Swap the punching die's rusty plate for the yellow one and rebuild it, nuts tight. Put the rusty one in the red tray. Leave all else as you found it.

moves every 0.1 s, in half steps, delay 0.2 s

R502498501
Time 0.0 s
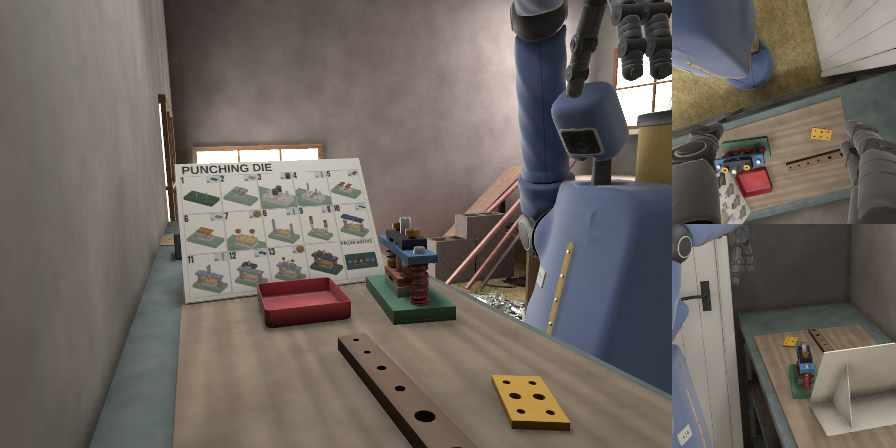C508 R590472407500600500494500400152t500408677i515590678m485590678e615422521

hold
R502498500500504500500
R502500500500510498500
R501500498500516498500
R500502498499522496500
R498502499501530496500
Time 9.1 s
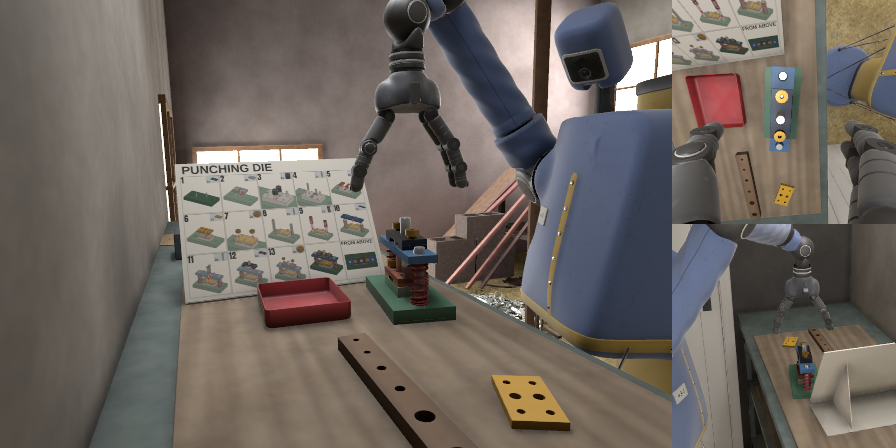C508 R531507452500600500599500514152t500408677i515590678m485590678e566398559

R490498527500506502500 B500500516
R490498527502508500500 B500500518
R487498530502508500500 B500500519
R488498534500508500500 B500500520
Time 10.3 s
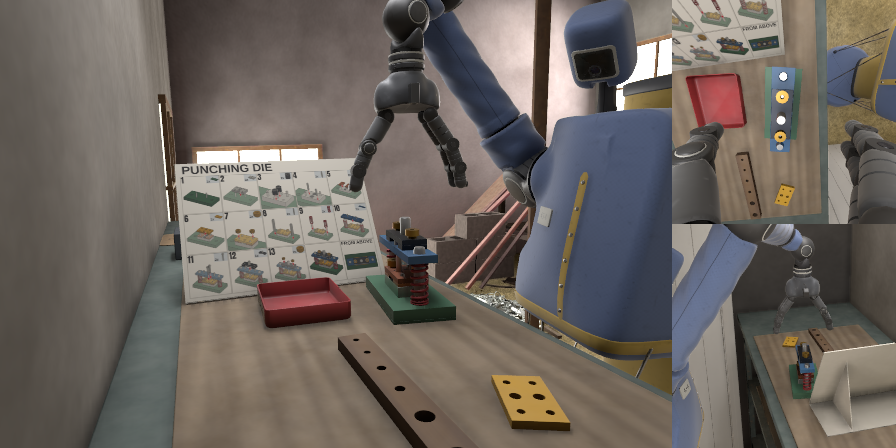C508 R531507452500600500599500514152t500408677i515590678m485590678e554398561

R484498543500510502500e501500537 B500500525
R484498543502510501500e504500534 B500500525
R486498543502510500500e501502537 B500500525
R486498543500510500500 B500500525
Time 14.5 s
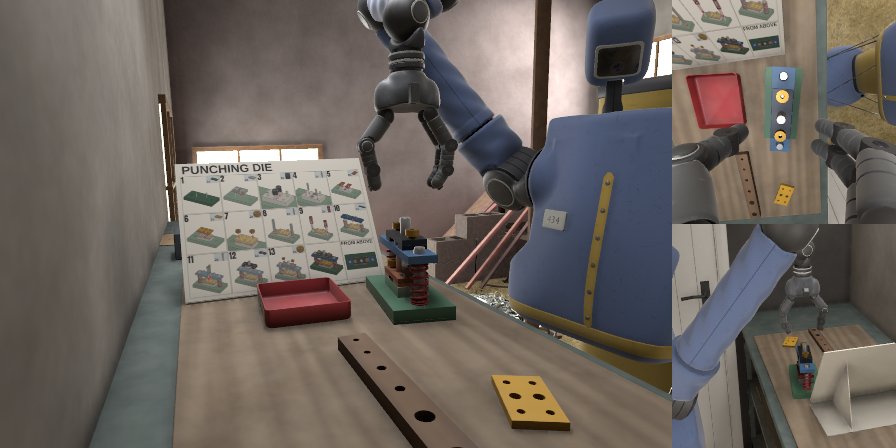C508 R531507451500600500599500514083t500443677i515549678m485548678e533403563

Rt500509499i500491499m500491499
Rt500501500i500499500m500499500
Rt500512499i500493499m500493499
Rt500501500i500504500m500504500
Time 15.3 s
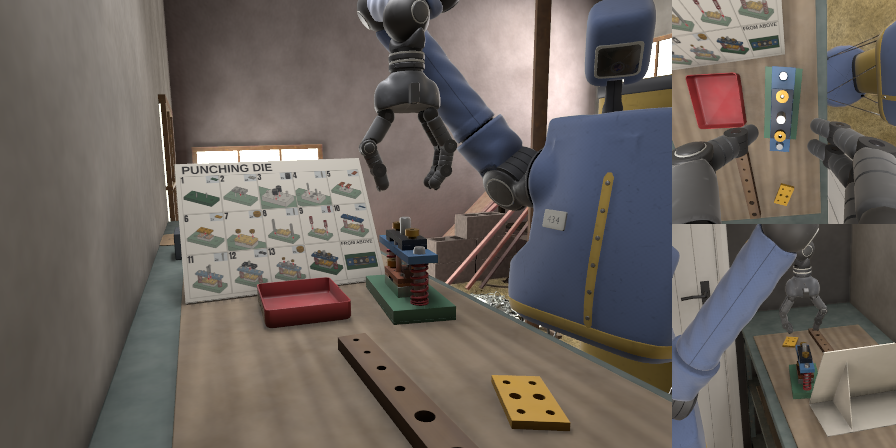C508 R531507451500600500599500514067t500454676i515545678m485544678e533403563

R502504500
R502506500
R502506500
R502506500
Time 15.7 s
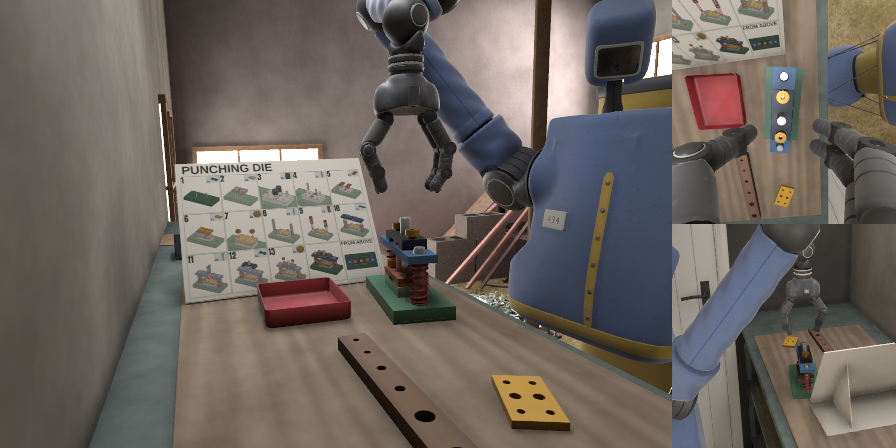C508 R531508452500600500599500514070t500453676i515546678m485546678e532403563

R502508500
R500508500
R500506500
R502506500
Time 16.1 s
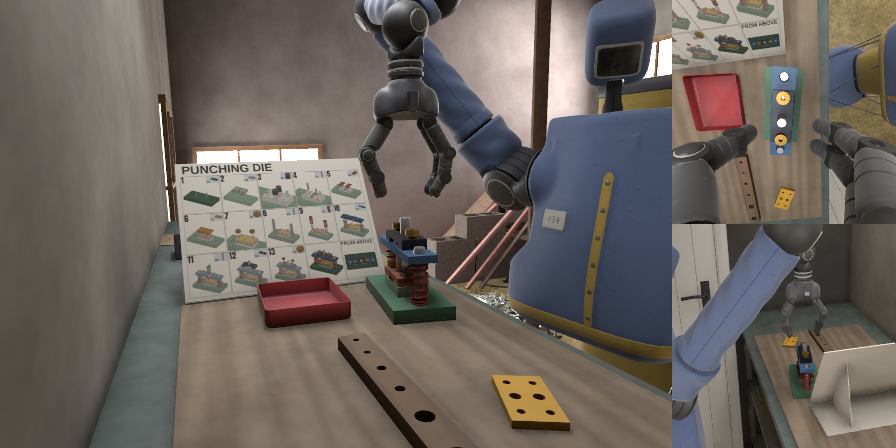C508 R531510452500600500599500514070t500453676i515546678m485546678e531404563

R502506500
R501504498
R502504500
R502504500
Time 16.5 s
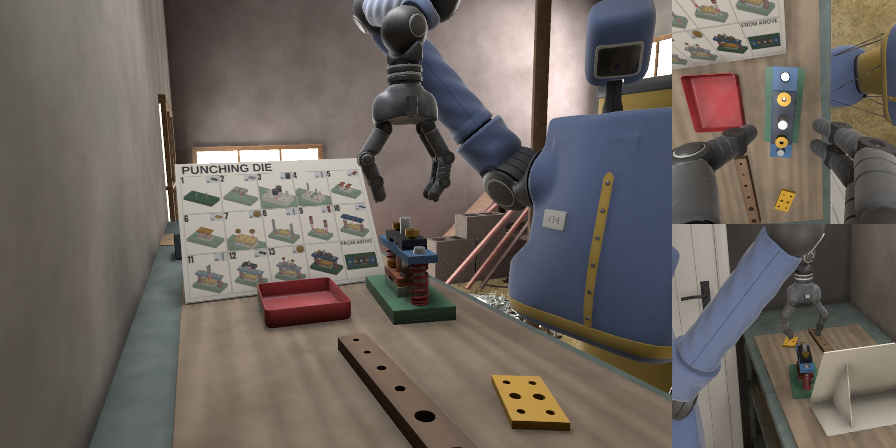C508 R530512452500600500599500514070t500453676i515546678m485546678e530405563

R502504500
R502502500
R502502500
R502502500
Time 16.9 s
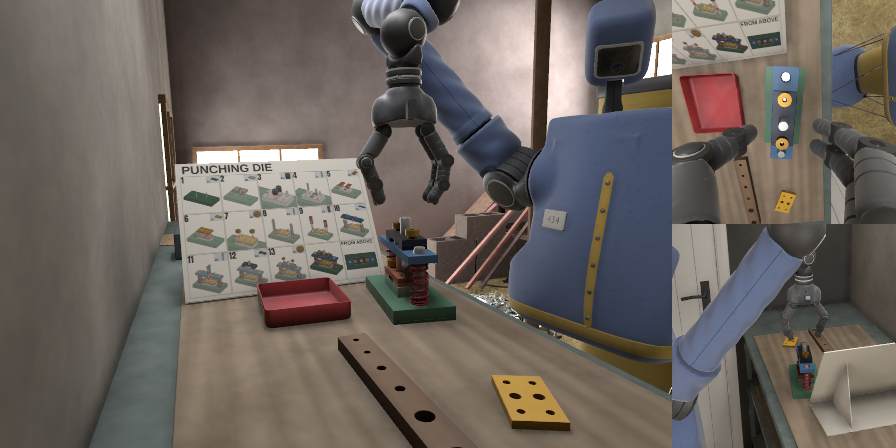C508 R530513452500600500599500514070t500453676i515546678m485546678e529405562

hold
R504500499
R504500499
R502500500
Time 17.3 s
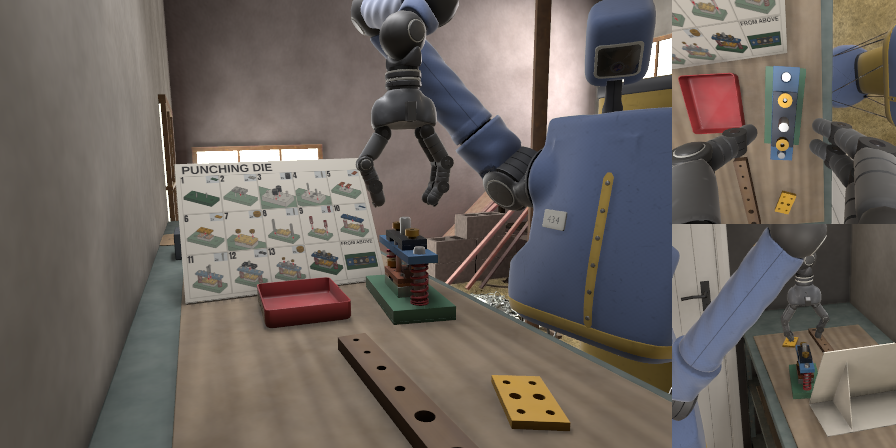C508 R530514452500600500599500514070t500453676i515546678m485546678e529406562

hold
hold
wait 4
R503510497
R503528495e489508490
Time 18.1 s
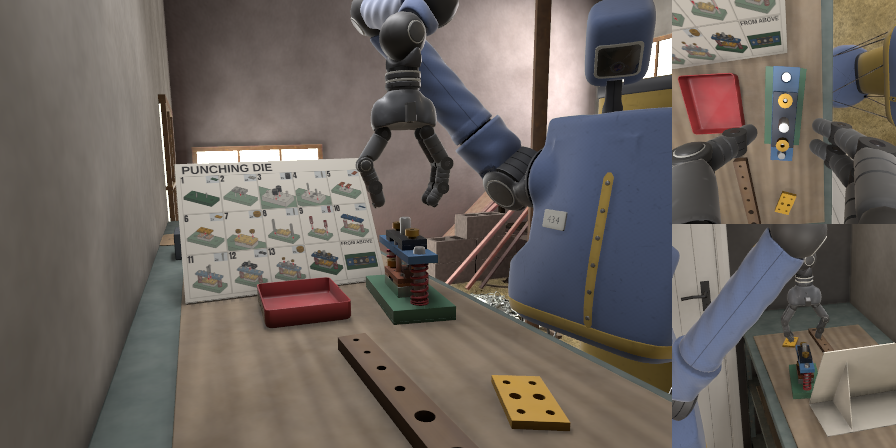C508 R530514452500600500599500514070t500453676i515546678m485546678e529406562

R503552495
R505568495500500502500t500504501i500496500m500496500
R505572497t500504500i500497500m500497500
R504564499t500514498i500489498m500489498
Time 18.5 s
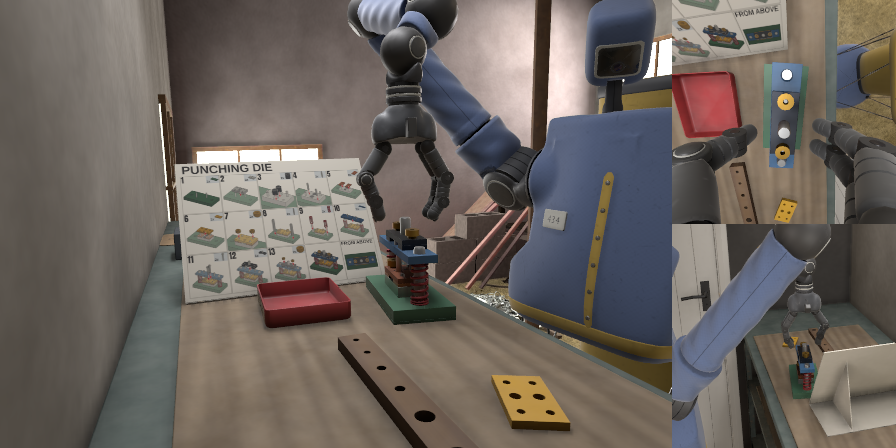C508 R530522451500600500599500514070t500453676i515546678m485546678e526408560

R502546500t500504499i500497499m500497499e477522491
R504528499t500513497i500489498m500489498e486512495
R504510499t500495501i500502501m500503501
Rm500503501
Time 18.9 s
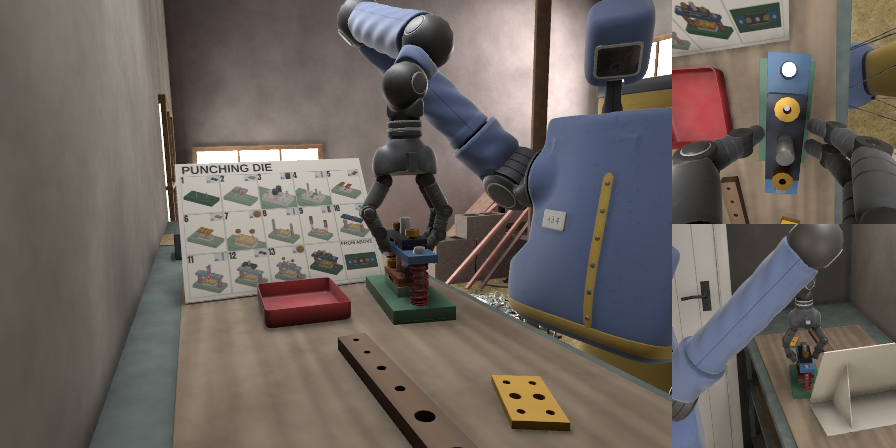C508 R530535451500600500599500514053t500463675i515539677m485539677e520413556

R502498500t500491502
Rt500503501i500496500m500496500
Rt500504500i500495500m500495500
Rt500505500
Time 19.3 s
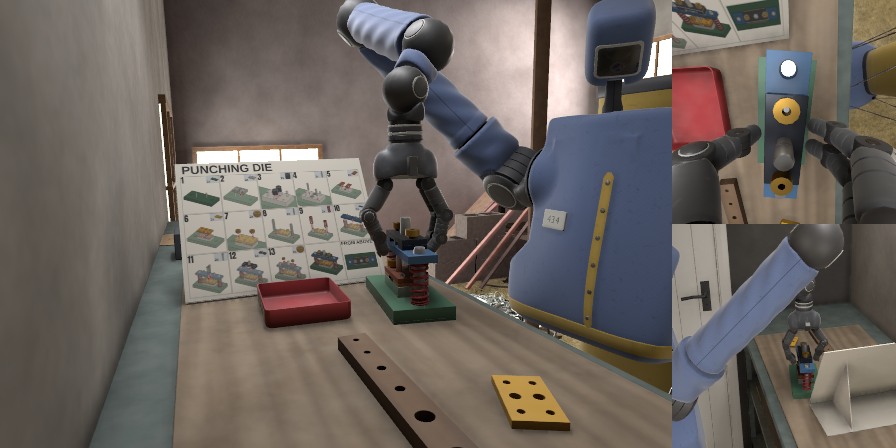C508 R530536451500600500599500514060t500458677i515540678m485540678e519414556

Rt500505500i500495500m500495500
Rt500505500i500495500m500495500
Rt500505500i500495500m500495500
Rt500505499m500497499
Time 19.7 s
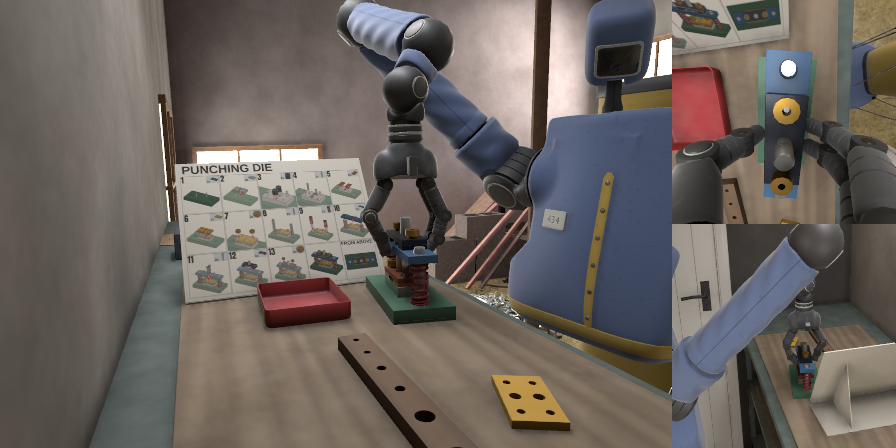C508 R530536451500600500599500514047t500464677i515534678m485534678e519414556

Rt500516495i500488497m500488497
Rt500527490i500479494m500479494
Rt500531488i500476492m500476493
Rt500531488i500475492m500475492
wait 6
R502486500
R502476500
R503468497
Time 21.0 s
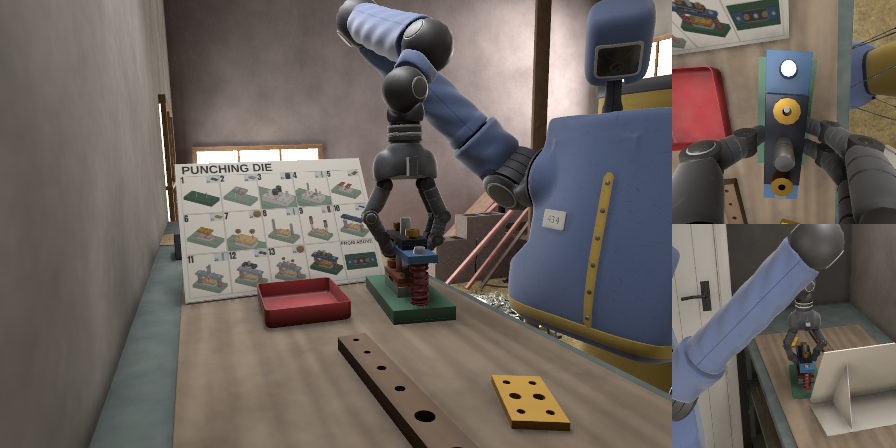C508 R530536451500600500599500514042t500467676i515532678m485532678e519414556

R503460497
R503440495
R498430490e525478508
R483436471e521480487
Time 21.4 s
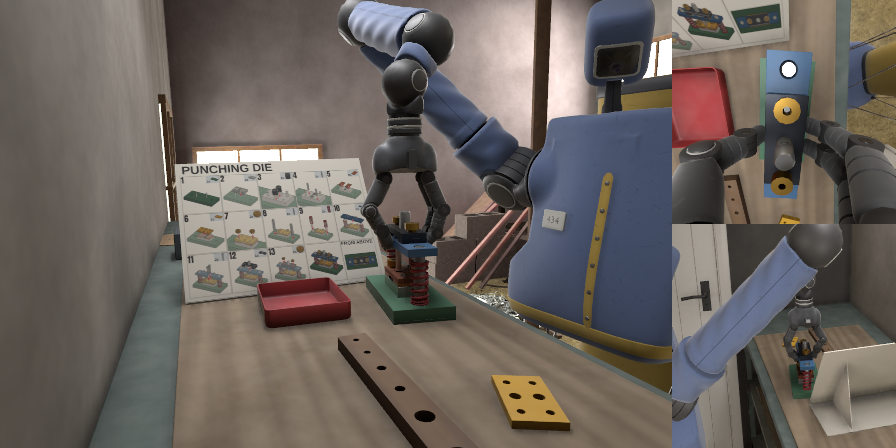C508 R530532451500600500599500514042t500468676i515532678m485532678e521412557

R467454448500500500500e511488460
R451474425496498499500e497502447
R440486414492498500500e485514448
R435490411487498499500e478522454
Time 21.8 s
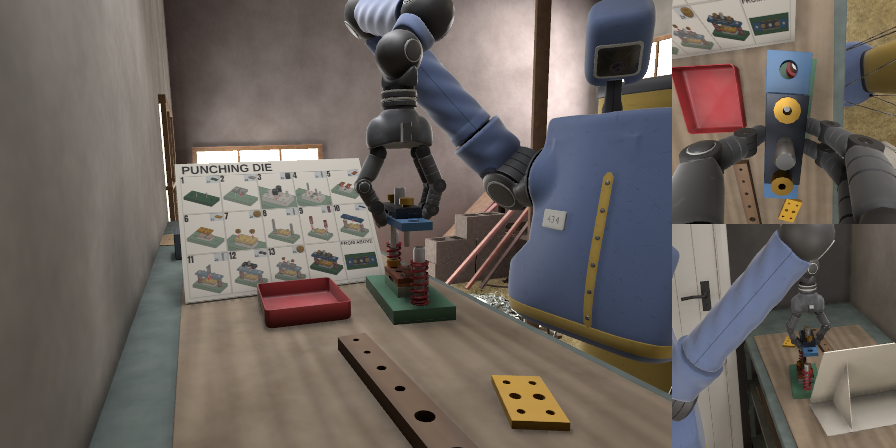C508 R526522446500600500599500514042t500468676i515532678m485532678e524409554

R437488412483498498500e474524461
R437488412484498500500e474528461
R437488412482496500500e474530459
R437488410481496498500e474532459
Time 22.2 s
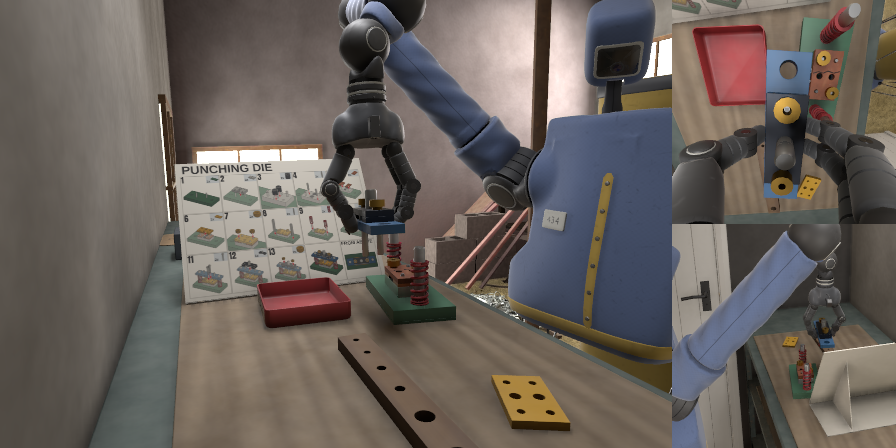C508 R512521427502600493599499516042t500468676i515532678m485532678e520413544

R437488410483498498500e473534457
R437488410483498498500e473538455
R437490412482496500500e475538455
R443500419482496500500e471542458
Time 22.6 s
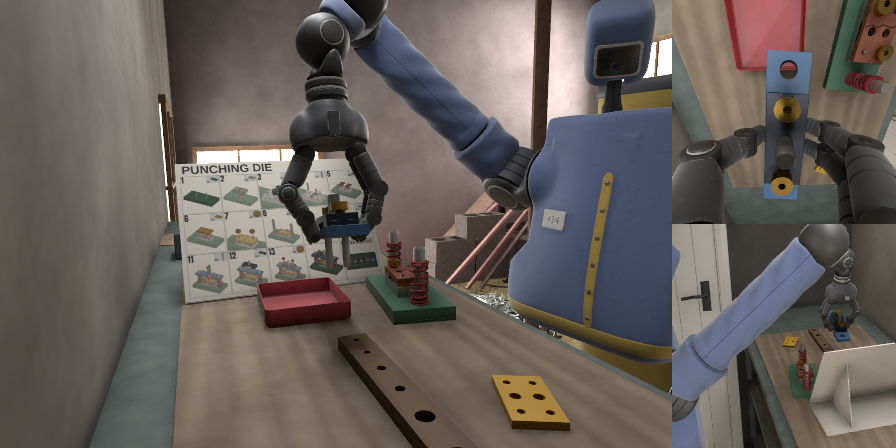C508 R498521408504598482598499518042t500468676i515532678m485532678e515419534

R450518432484498500500e467548465
R468548452483498498500e455560486
R484574475483498498500e449568508
R494584493485498497500e446570523
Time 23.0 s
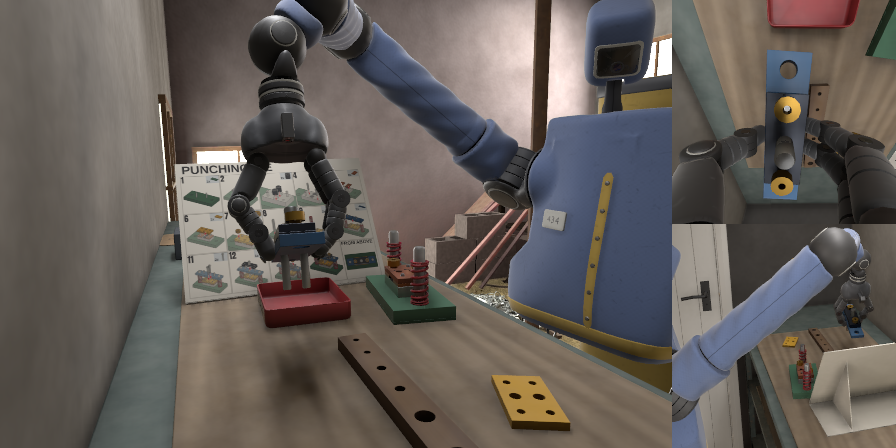C508 R485524391507596471598499520042t500468676i515532678m485532678e509427525

R502576500485498499500e452564524
R504552501490498500500e465548517
R507530502e479530507
R506510501e490516500
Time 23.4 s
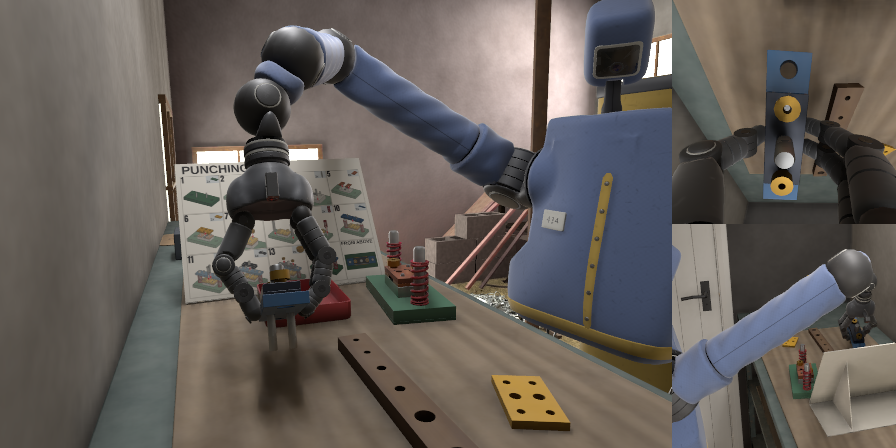C508 R482543387509592462598500522042t500467676i515532678m485532678e499441528

R504504501e495512497
Re497508497
Re498504499
Re500502498
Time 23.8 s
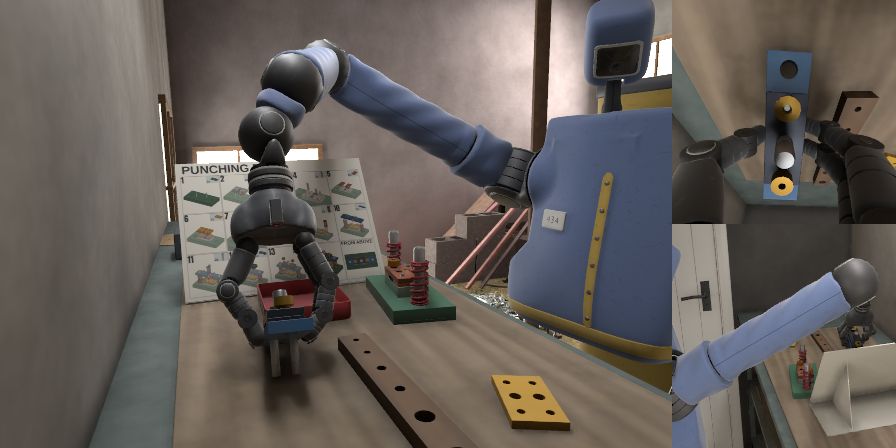C508 R483549387509591460597500523042t500468676i515532678m485532678e497445529

Re500502498
hold
hold
R504498499t500523492i500481495m500482495
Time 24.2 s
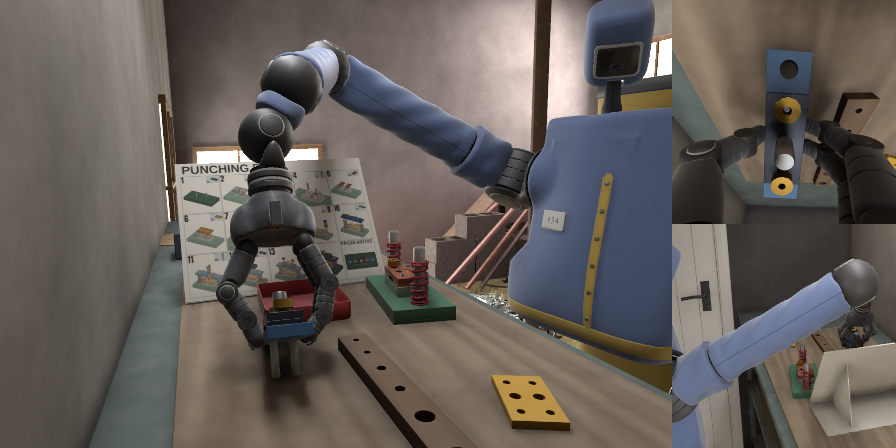C508 R482549388509591460597500523042t500468676i515532678m485532678e497445529

Rt500508498i500494499m500494499
Rt500499500i500501500m500501500
Rt500498500i500502500m500502500
Rt500497500i500503500m500503500
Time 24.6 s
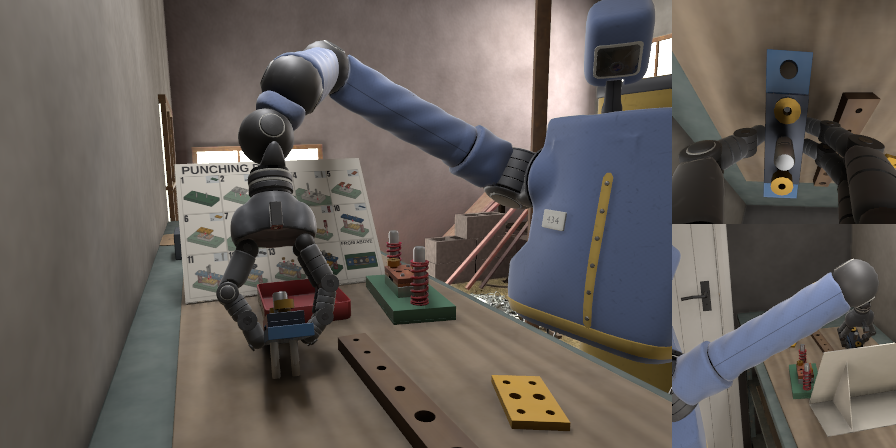C508 R483550387509591460597500523043t500467676i515533678m485533678e497445529

Rt500497500i500504500m500504500
Rt500493500i500507500m500506500
hold
Rm500504500
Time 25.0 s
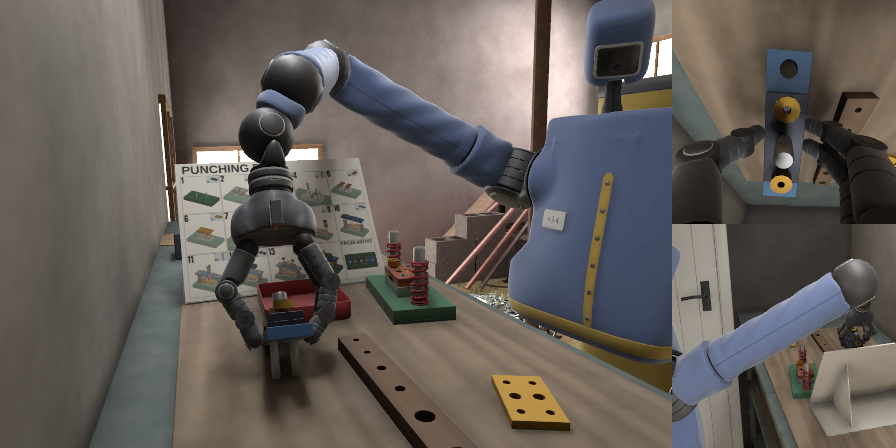C508 R483549387509591460597500523050t500463676i515536679m485536678e497445529

hold
R502496501
R501484506e502494508
R499466515t500504500i500495500m500496500e506484515
R498438525t500512500i500487500m500488500e511474528
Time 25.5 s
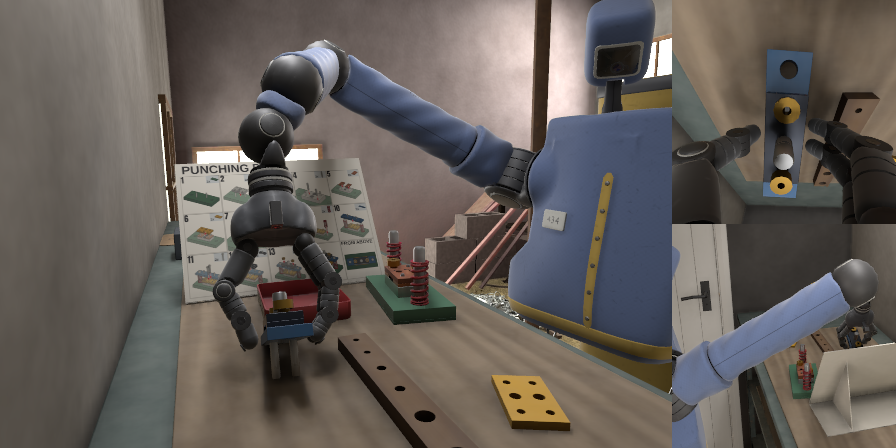C508 R483549388509591460597500523060t500458676i515541678m485541678e497445529

R495418532500502500500m500488500e517466537
R494412536504514499500t500503500i500498499m500498500e524456531
R498418535508524500500t500508498i500493498m500493498
R510432543513530501500t500503500i500497500m500496500
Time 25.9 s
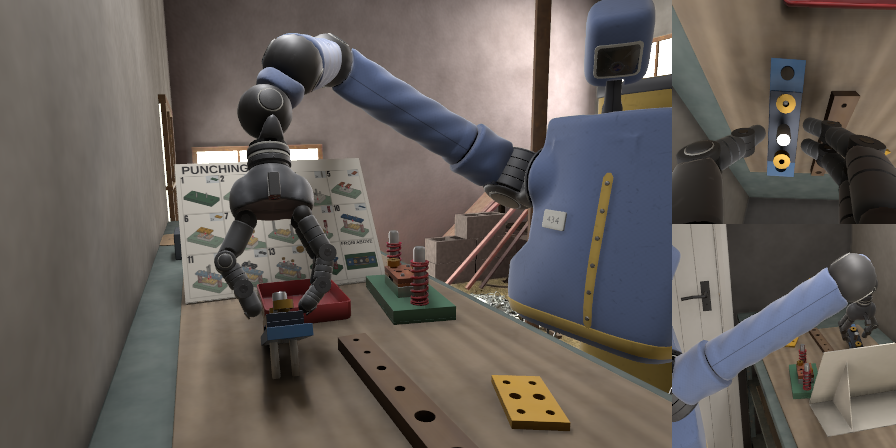C508 R482538392508591460598501522043t500467676i515532679m485532678e499439535

R523448552513534501500t500509498i500492498m500493498
R537468561513536501500t500517494i500486496m500486496
R549486566514534499500t500502500i500498500m500498500e522470530
R555498567514534499500t500507498i500494499m500493499
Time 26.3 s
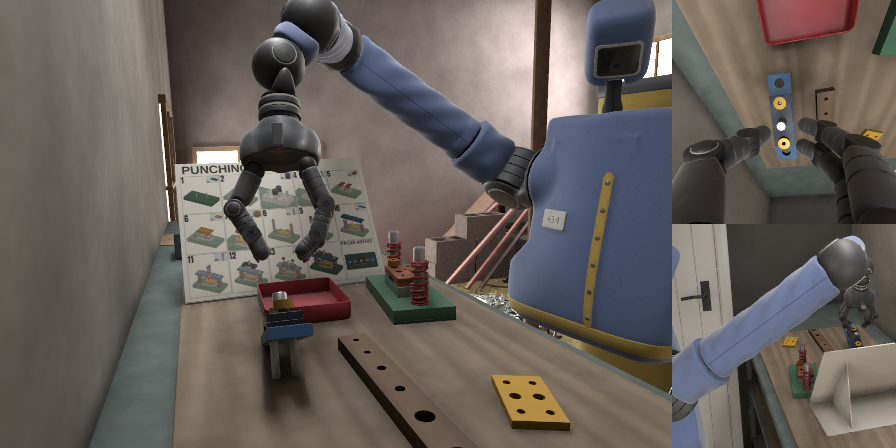C508 R483524402501594465600500501032t500472676i515527678m485527677e505429541

R555500567514536499500t500490504i500507503m500507503
R555500567514536497500i500506502
R555498567513534495500e516482523
R555500567513534495500e517482520
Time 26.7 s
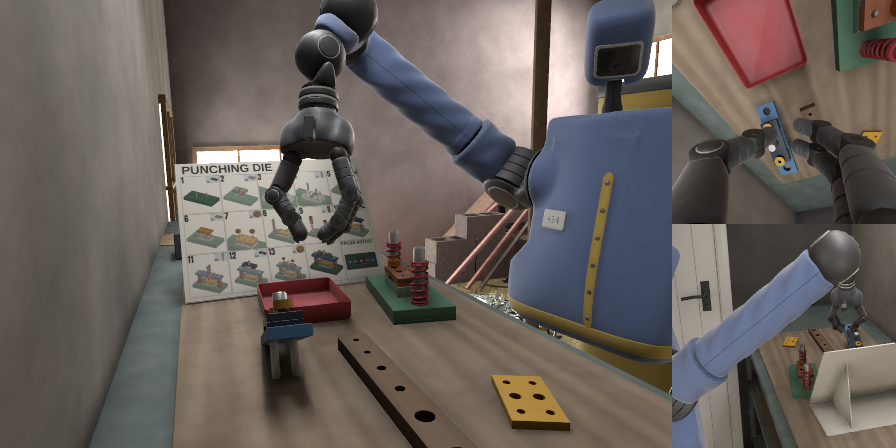C508 R493523416493596474597501476018t500480674i515520676m485520676e510424548

R555500567513534495500e513484521
R553500567513534493500e510490522
R553498567512536491500e508492525
R553500567512536491500e508494525
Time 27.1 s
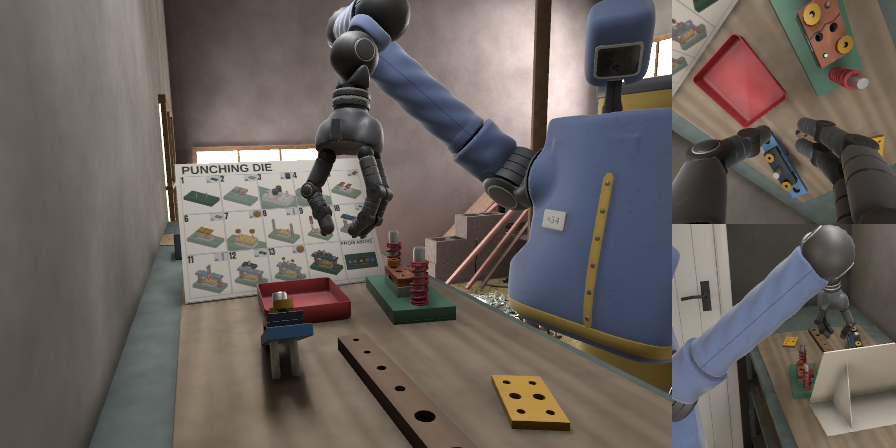C508 R504523431490598483588500452032t500472676i515527678m485526678e513420554

R553500567512534491500e507496527
R553500567510534491500e504500532
R553502565510534489500e500504533
R547518557510534489500
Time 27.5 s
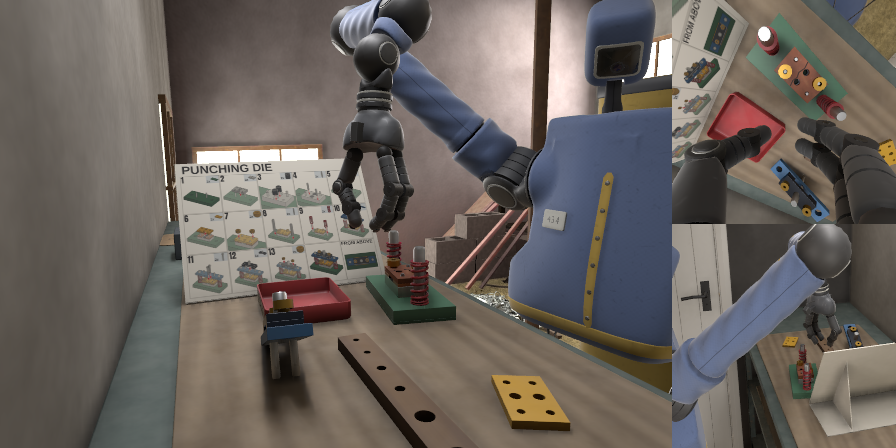C508 R515523445493599492573500432032t500472676i515527678m485526678e516418560

R535536543508530490500
R520550522506520492500
R510552508505512495500
R506542501
